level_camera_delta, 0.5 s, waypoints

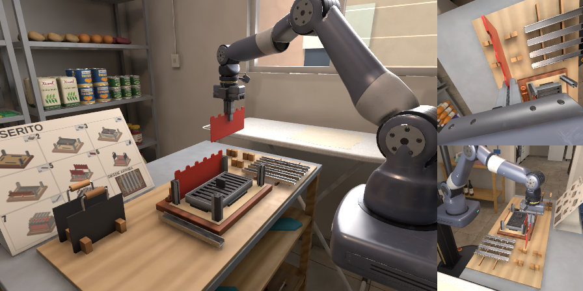R 35 215 986, -1 100 2, 81 2 -58, 3. Base. Camera 427, 0 31 95, 100 1 0

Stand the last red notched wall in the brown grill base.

R517499313501500498497 B500500500
